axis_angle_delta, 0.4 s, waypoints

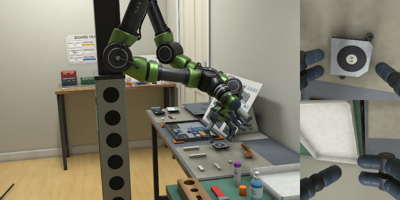R 346 -350 972, 52 -25 -82, 7 97 -25, 18, tips 0 -18 130, 12 17 131, -12 17 131. L 347 -79 844, 3 0 -100, -100 -8 -3, 64, tips 0 41 140, 12 -40 142, -12 -40 142. Base. Camera -182 -1409 1327, 16 97 -20, 98 -17 -4

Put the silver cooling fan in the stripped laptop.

right position: 0.0 0.0 0.0; rotation: -0.81 -0.59 0.04 0.1; thumb: 0.0 0.0 0.1; index: 0.0 0.0 0.0; middle: 0.0 0.0 0.0
left position: 0.0 0.1 -2.9; rotation: 0.00 1.00 -0.05 0.5; gripper: 6.3; thumb: 0.0 -0.1 0.0; index: 0.0 0.0 0.0; middle: 0.0 0.0 0.0
base: 0.0 0.0 0.0
